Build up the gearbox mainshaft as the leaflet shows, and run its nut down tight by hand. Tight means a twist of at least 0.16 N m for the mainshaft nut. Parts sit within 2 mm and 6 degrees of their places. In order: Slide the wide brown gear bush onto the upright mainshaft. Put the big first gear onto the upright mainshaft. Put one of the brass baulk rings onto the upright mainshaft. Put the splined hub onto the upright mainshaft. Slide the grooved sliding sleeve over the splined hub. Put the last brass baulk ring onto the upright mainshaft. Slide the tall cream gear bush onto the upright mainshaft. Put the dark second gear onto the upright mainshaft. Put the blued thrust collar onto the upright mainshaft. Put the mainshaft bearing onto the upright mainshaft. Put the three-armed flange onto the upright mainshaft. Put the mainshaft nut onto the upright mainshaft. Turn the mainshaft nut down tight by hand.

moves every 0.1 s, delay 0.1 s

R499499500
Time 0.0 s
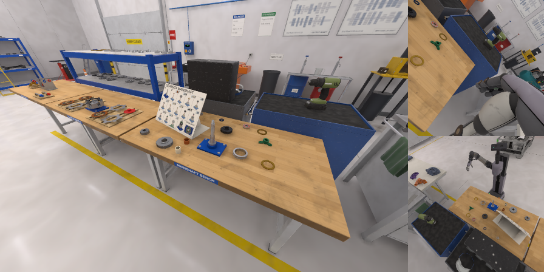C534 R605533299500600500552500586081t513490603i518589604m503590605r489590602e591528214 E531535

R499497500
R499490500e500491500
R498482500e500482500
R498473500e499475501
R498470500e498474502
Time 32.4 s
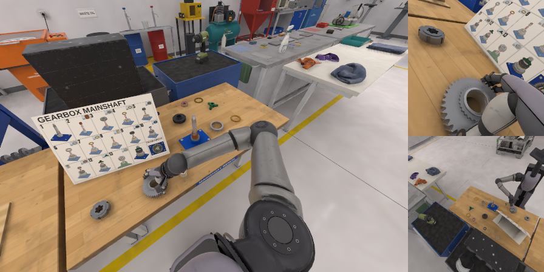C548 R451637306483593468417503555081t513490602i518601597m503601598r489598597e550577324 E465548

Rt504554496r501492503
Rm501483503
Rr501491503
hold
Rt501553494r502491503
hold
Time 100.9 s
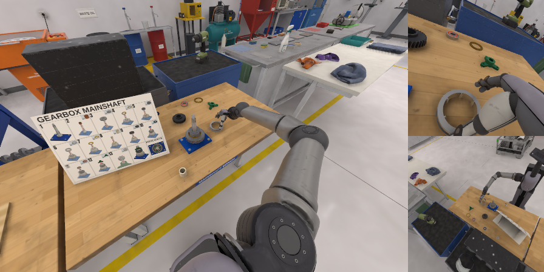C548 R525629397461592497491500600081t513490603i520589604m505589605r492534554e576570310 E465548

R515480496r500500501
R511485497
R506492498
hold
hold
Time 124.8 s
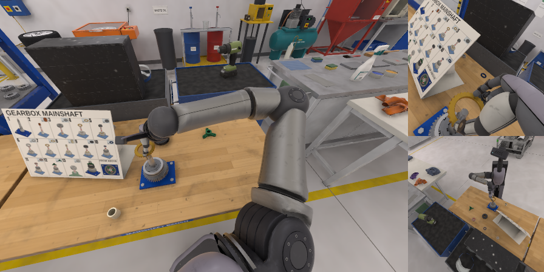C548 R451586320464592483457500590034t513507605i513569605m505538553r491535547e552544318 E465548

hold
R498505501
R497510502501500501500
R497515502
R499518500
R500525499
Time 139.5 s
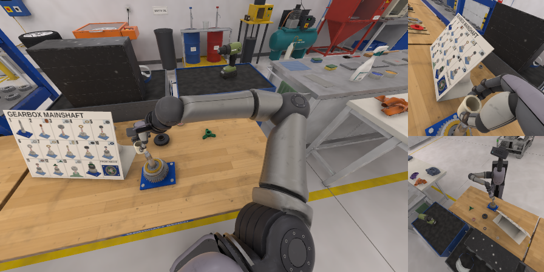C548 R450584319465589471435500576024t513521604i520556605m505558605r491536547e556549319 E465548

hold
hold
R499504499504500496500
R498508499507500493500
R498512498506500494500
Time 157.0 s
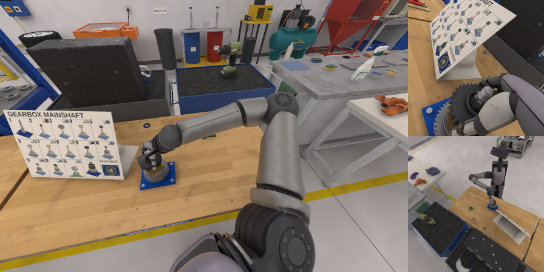C548 R451607319474593475435502576077t513498605i517587604m502588606r490586603e551550321 E465548

R499509499t503560487m502468497r502492501
R499507499
R500506498
R500506498
R500508498
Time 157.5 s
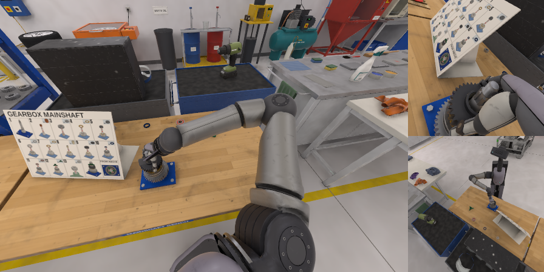C548 R451611318475593475435503576077t513498605i517587604m503588606r490586603e550551321 E465548

R499508499
R500508498
R500507498
R500507498
R499509498
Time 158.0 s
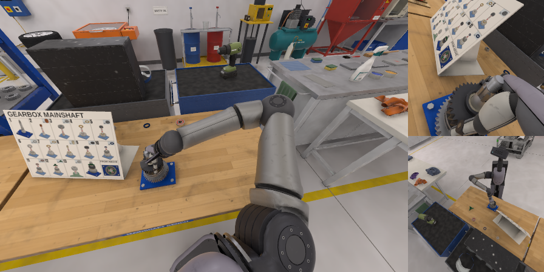C548 R451613318474593475435503576077t514498605i517587604m503588606r490586603e549552322 E465548

R499499499
hold
Rt500560486r502491501
hold
hold
hold
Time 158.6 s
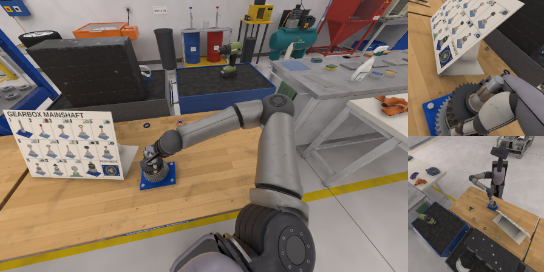C548 R451613318475593475435503576077t514498605i517587604m503588606r490586603e549552322 E465548

R499499498t499560486
R500498498
R499496498
R499496498502500500500
hold
R500499499
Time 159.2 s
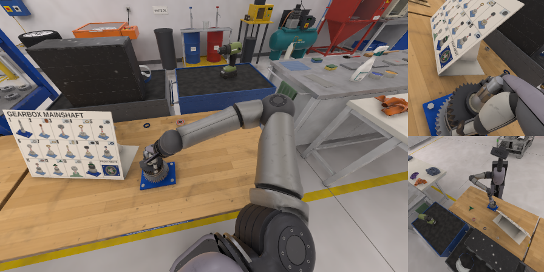C548 R451613318475594475435503576077t512498605i517587604m503588606r490586603e549552321 E465548

R500501499
R500504498
R500506498
R500508498
R499509499
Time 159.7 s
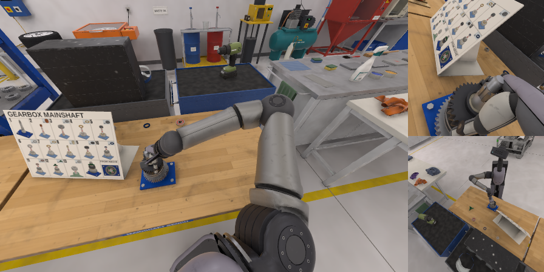C548 R450613318474594476435502576077t512498605i517587604m503588606r490586603e549552322 E465548

R499510499
R499500500500500500500
R499500499500500499500t504561485i500465501m501472497r500492501
hold
hold
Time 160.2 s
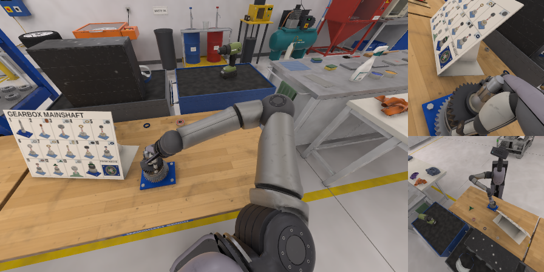C548 R451613318475594475435502576077t513498605i517587604m503588605r489586603e549552322 E465548

hold
hold
R499498498502500497500
R499496498503500495500
R499495498504500493500
R498494497505500492500
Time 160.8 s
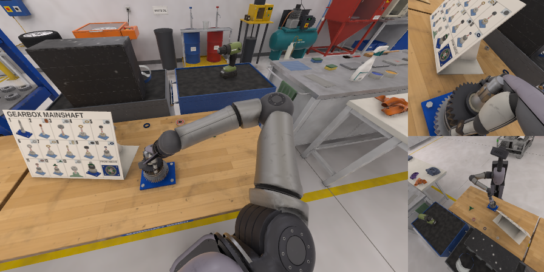C548 R451613318478595477435504576077t514498605i518587604m503588605r489586603e548551321 E465548

hold
hold
R499496497501500501500t501561485r502492501
R500496498500500504500
hold
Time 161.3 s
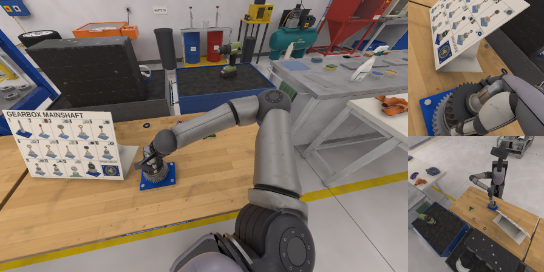C548 R451613318481596478436505576077t514498605i518587604m503588605r489585603e546549321 E465548

hold
R500497498
hold
hold
R499497498500499500500
R499497498501499499500
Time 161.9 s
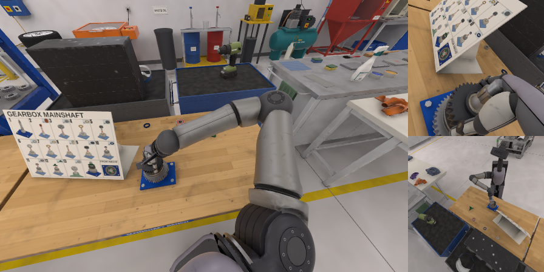C548 R451612318480596478436504576077t513498605i518587604m503588605r489585603e547549321 E465548

R499499498501499499500
R499501498t501561485r503492501
R499504498
R499505498
R500505498
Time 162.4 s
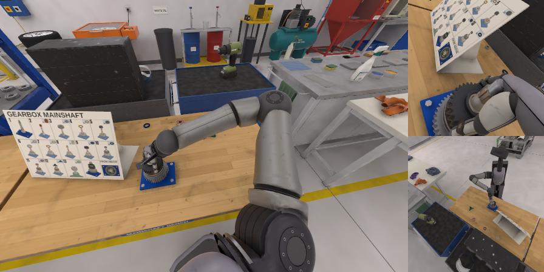C548 R450613318480596478435504576077t513498605i518587604m503588605r490585603e546549322 E465548

hold
R499506497
R499505497
R499499499500500500500
R499499498501500499500
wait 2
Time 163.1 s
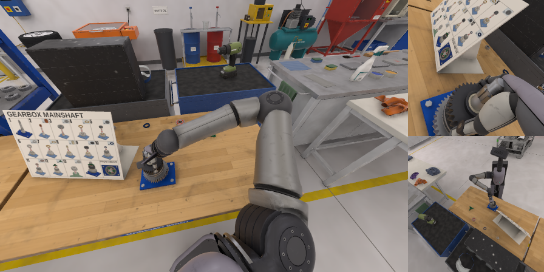C548 R450613319480595478435504576077t512498605i518586604m504588605r490586603e546549322 E465548

hold
Ri497466501r503491501
hold
R499498497
R499497497
R499496497502500498500
R499497496
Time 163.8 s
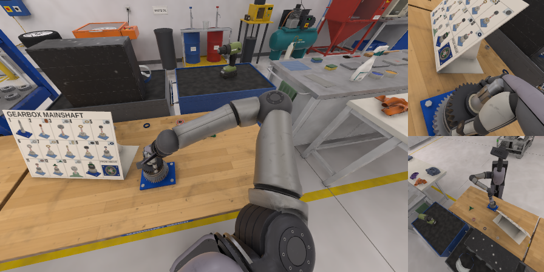C548 R451613318480595478435504576077t512498605i517587604m503588605r490585603e546549321 E465548

R499499496502500498500
R499501496
R500504497
R500506497t503561485
R500508497
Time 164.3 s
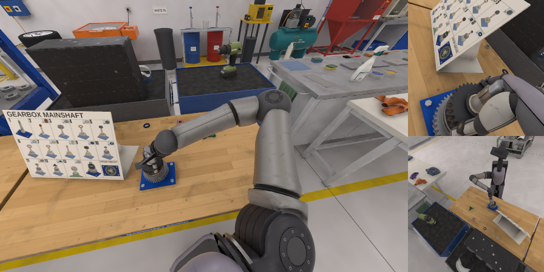C548 R450613318482596478435505576077t512498605i517587604m503588605r490586603e545549321 E465548

R500509496
R500509496
R500509496
hold
hold
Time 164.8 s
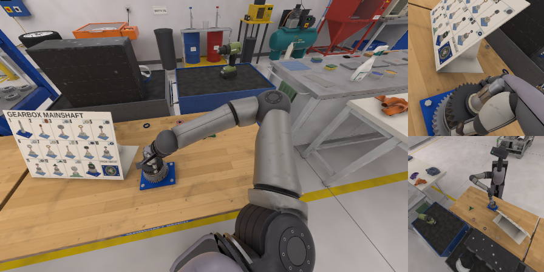C548 R450614319481596478435505576077t514498605i517586604m503587605r490585603e545549322 E465548

hold
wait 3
R499499499500500500500
hold
hold
hold
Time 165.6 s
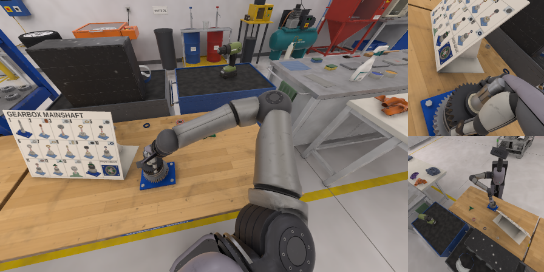C548 R450613319480595476435505576077t514498605i517586604m503587605r490585603e546549322 E465548

R499499499500500500500
hold
Rt500562485i498467501r504491501
hold
hold
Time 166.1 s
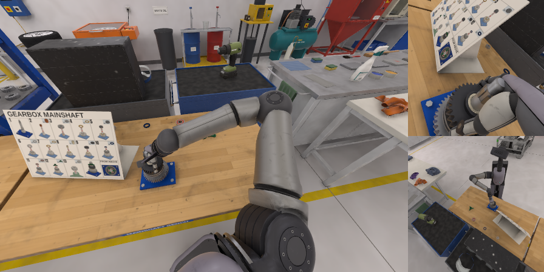C548 R450613319480595476435506576077t513497605i517586604m503587605r490585603e546549322 E465548

Rt499533499i498484502m501486500r502496501
Rt501500500i500500501m500499500r499500500
Rt500499500i500501500m500501500r500501500
Rt500498500i500502500m500503500r500503500
R500500498t500498500i500502500m500504499r500504499
Rt500494498i500508497m500508496r500508497
Rt500489495i500509495m500507496r500508496
Ri500508494m500504497r500507497
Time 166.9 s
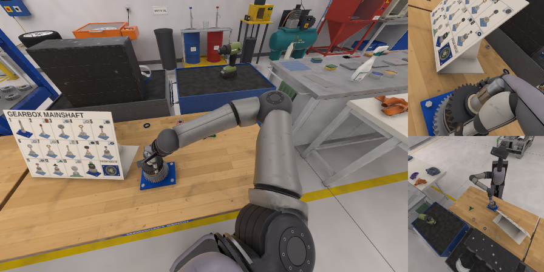C548 R450613319480595476435505576081t513492604i517592603m503592604r490590602e547549322 E465548

Ri500503498
Ri500499499r500502499
hold
hold
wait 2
R503495500503500498500
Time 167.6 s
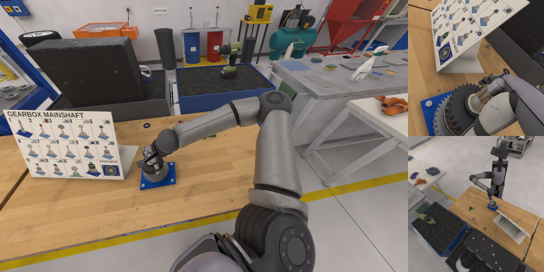C548 R451613319480595476435506576081t513483600i517596600m503596601r490597598e547549322 E465548

R507489501504500497500
R511480504
R513474507
R514471511
R515472514i500501500m500501500
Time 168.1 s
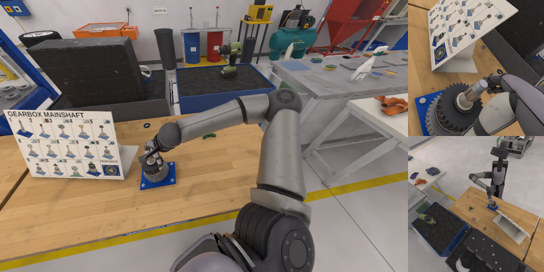C548 R455607321483596479435505576081t513483600i517596600m503596601r490597598e550547320 E465548

R513478524500505501500
R509486534501511502500
R502499544501517503500
R495510550501520503500e489506506
R489520553501521503500e479507510
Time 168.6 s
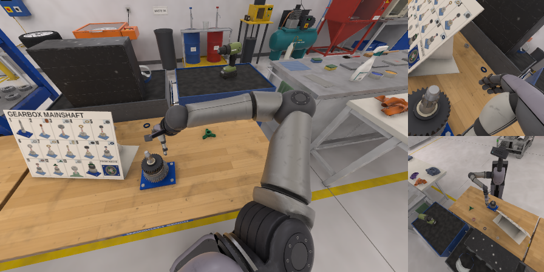C548 R459600335477596483447502584081t513483600i517597600m503597601r490597598e557547318 E465548

R487525555502522503500e473507511
R485527555502522503500e468509512
R485528555502522504500
R484528554502522504500
R485528553503521504500
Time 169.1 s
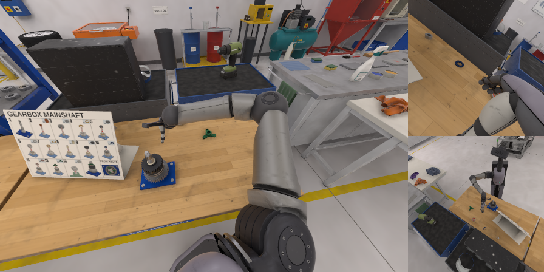C548 R452613363468594494481499598081t513483600i517597600m503597601r490597598e541551323 E465548

R486525548502517503500
R487522542502513502500
R490516532
R492511522
R496506512
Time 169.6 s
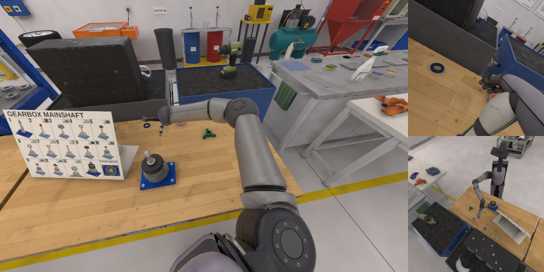C548 R447622380465594502498497600081t513483600i517597600m503597601r490597598e529557325 E465548

hold
hold
hold
hold
B509503500
B523508500
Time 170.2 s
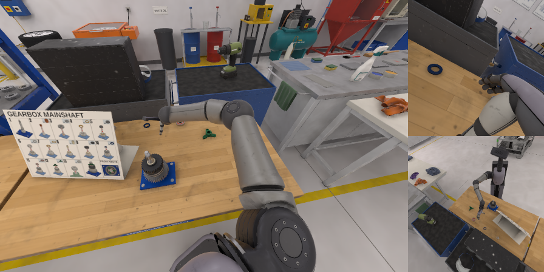C548 R447623383465594503499497600081t513483600i517597600m503597601r490597598e526558325 E465548

B538513500
B545516501
R496502502 B546517501
B539514500
B526509500
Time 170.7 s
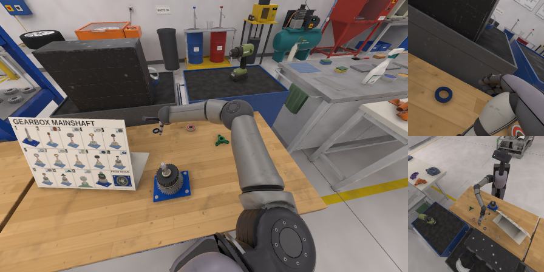C548 R447624382465594502499497600081t513483600i517597600m503597601r490597598e528558324 E465548

hold
hold
hold
hold
hold
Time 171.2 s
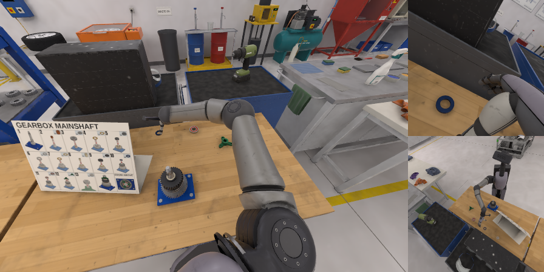C548 R446622383464593503499496600081t513483600i517597600m503597601r490597598e526558326 E465548

hold
hold
hold
hold
Ri500498501m500493501r500498500
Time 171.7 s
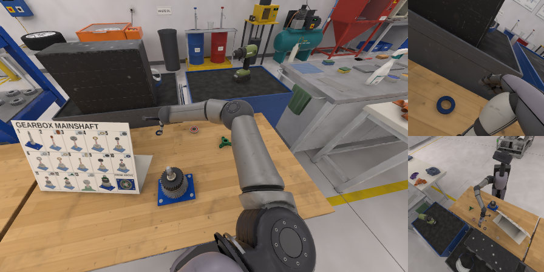C548 R447623383465594503499497600081t513483600i517597600m503597601r490597598e526558325 E465548

Rt500502502i498496503m500470498r499482502
Rt499505503i496494504m501448482r500450491
Rt500507503i496493503m502449464r502440466
Rm502469464r503457457
Rm501489478
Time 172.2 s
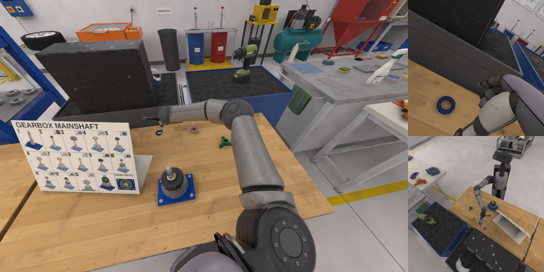C548 R447623383465594503499497600064t513488603i513590603m505539571r491536571e526558325 E465548

hold
Rm500499497r500500495
hold
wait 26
R496501500t500514502i500486502
R493502501t500518502i500482502
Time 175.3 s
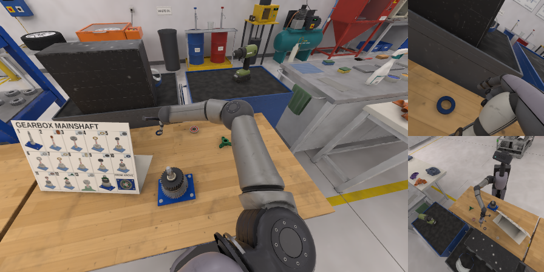C548 R447623383465594503499497600060t513490603i513589604m505536562r491534556e526558325 E465548

R491504501499500501500i500484501
R491504501t500512500i500488500
R492504502t500511500i500490500
R491504502t500505500i500495500
R491505502499500500500t500515498i501485498m500500498r500500498
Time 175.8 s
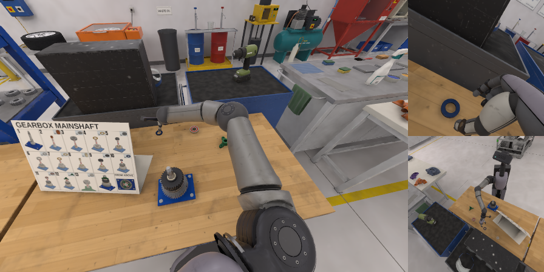C548 R443625384464593502499498600029t513510605i513567605m505536562r491534556e523560325 E465548

R492505501499500501500t500502500i500498500m501500500r500500499
R492505501i500498500
R493506501t500497500i499504500m500500501r500500501
R493506502i499502500
R493507501499500500500
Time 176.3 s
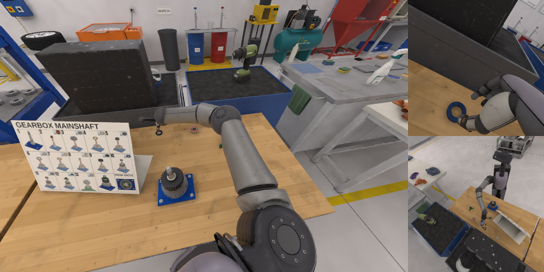C548 R440628385463593501499499600020t513516605i513561605m506536562r491534555e518563325 E465548

R494507501
R494508500
R495508500500500501500
R497509500
R498509499
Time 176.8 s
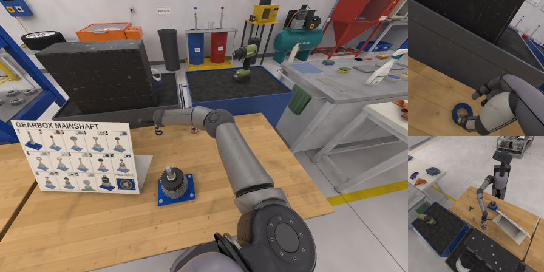C548 R437632386463593499499500600021t513516604i513562605m505536562r491534555e514566324 E465548

R499509499
R500509498
R500509499
R500509499
R500508499
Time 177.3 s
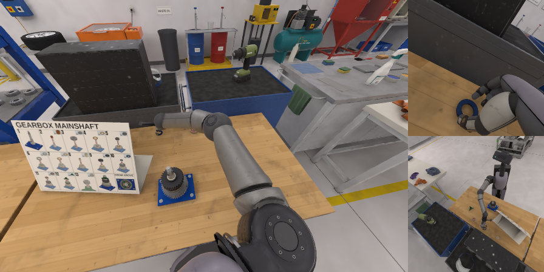C548 R437636386462593499499500600021t513516604i513562605m505536562r491534555e513569324 E465548

hold
hold
R500501498
Rt499505500
hold
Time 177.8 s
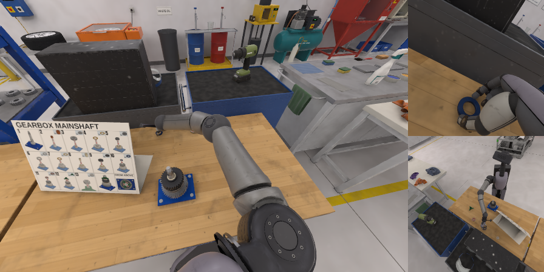C548 R437638386462593500499500600021t513516604i513563605m505536562r491534555e512570324 E465548

Rt500507499i501493499
Ri501491499m500500499r500500499
Rm500500498r500500498
hold
Rt499506499m500500498
Rt499506499i500494499r500500499
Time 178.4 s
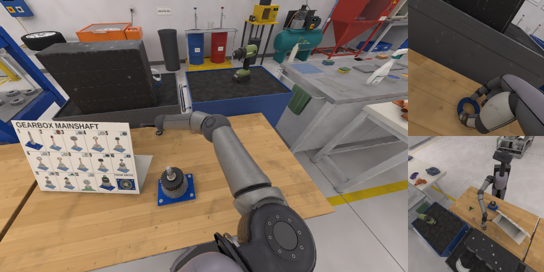C548 R437638386462593500499500600014t514521604i513559605m505536560r491534554e512570324 E465548

Rt500507499i501493499
Rt500508498i501492498m500500499r500501498
R500498499t500509498i501491498
R499490499t500510498i501489498m500500499
R499480499t500511497i501488497m500501499
R500472499t500512497i501488497m500501498r500500499e506487502
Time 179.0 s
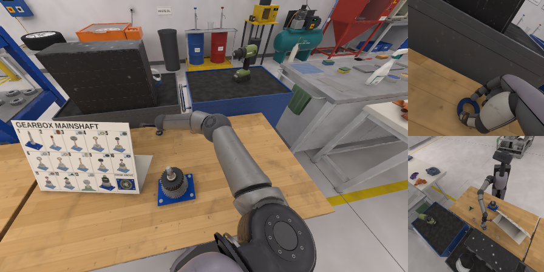C548 R437637386462593499499500600013t513522604i514557605m505536559r491535552e513568324 E465548

R501464495500498500500t501512497i501488496m500500498r500500498e514483502
R503456488500493500500t501511497i501490497m500500497
R505447481500489500500t501509498i501492498r500500498
R506452478500488500500t498494504i498506504m500500506r500499506
R504470484t498494504i498506504r500499506
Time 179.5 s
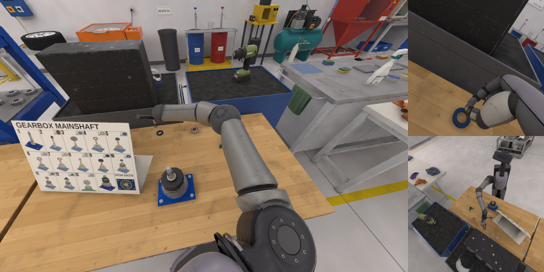C548 R438619382463593496490500599000t514535601i515544602m505537555r491535549e522558324 E465548

Rt499497503i499503503
Rt500503501i500498501
Rt500506500i501495500
R500502501t500494500i499505500
R499511507t500484500i499515500
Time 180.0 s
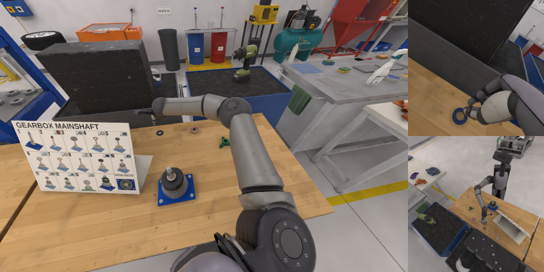C548 R439614379463593494485500599000t513532605i514547606m505537562r491534555e524556324 E465548

R497523513
R496536517
R497543515
R498542509
R499535503501500500500
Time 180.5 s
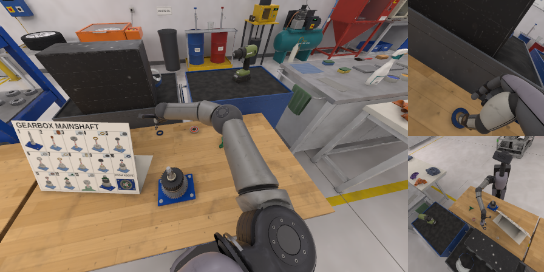C548 R438628386463593494485501599020t513517605i513562606m505537562r491534555e517566325 E465548

R500526500
R500518499
R500513499
R500509499
Re500507500
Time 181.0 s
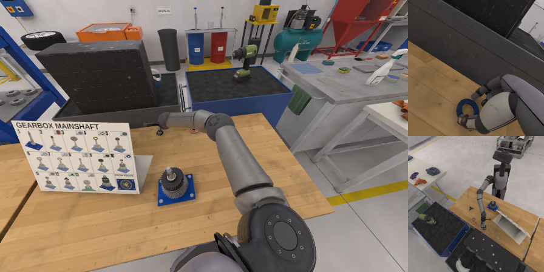C548 R438638386463593494485500599020t513517605i513562606m505537562r491534555e515570324 E465548

R500502498
Ri500499499
hold
hold
Rt500510498i501491498
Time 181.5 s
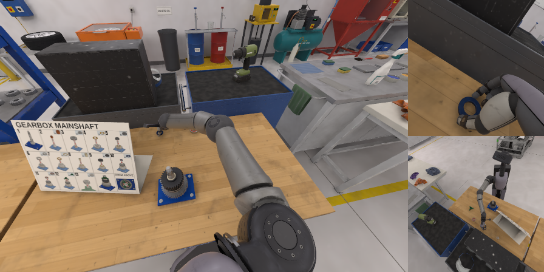C548 R437638386463593495485500599022t513516605i513564605m505537562r491534555e515571324 E465548

Rt501523494i502478495m500500498r500500498
Rt503535487i505468488m500500497
Ri504469488r500500497
Rt502530487i505472488m500500497
Rt502531486i505471487r500500498
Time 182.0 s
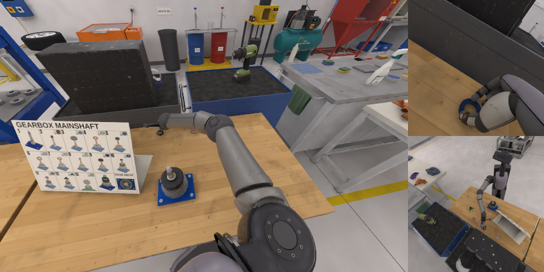C548 R437638386463593495485500599013t515522604i514558605m505537559r491534553e515571325 E465548

R500501500m500500497r500500498
R500500500r500500498
hold
Rm500500498r500500498
R500500499
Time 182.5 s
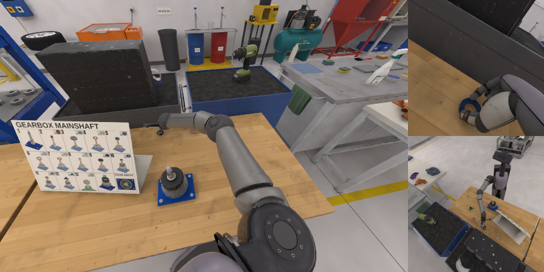C548 R437638386463593494485500599012t514523604i515558605m505537556r492534550e515571324 E465548

hold
Rm500500498r500501498
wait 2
R500492499
R500485499m500501499r500501499
R500477499t503527489i502473489
R500474497500499500500t503519494i501481494m500501499
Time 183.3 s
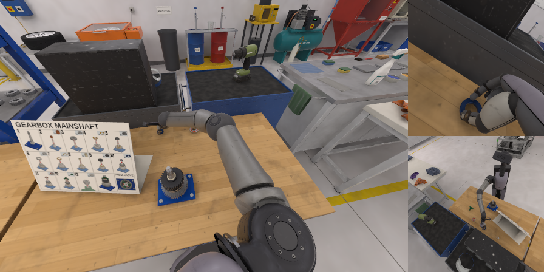C548 R438635386463593495485500599012t512523604i515558605m505537553r491535547e516570324 E465548

R501466492500495500500t502511497i500488497r500501499
R502460486500490500500
R504456478500485500500
R506456471500481500500e533482502
R506457466500479500500t502513496i501488496r500500501
